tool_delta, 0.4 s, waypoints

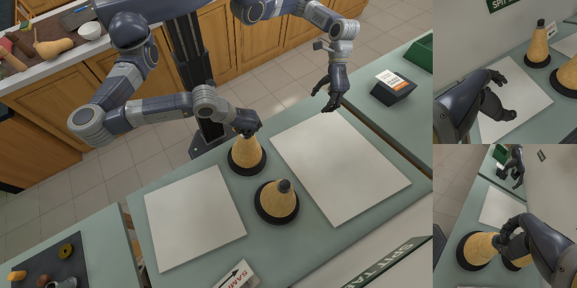R 18 621 393, -1 100 0, 99 1 17, 24, tips 15 28 124, 24 67 126, 6 67 125, -10 41 57, -22 41 52. L 305 649 514, -34 93 -10, -29 0 96, 70, tips 15 -5 124, 24 -89 125, 6 -89 125, -10 -40 66, -21 -39 60. Base. Camera 866, -12 87 48, 99 14 0

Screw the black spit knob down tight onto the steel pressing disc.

R501501500500501570485t502516496i499491498m500493498r499501499l500501499 L500500500500500500499t500500500i500501500r500500500l500499500 B500500500
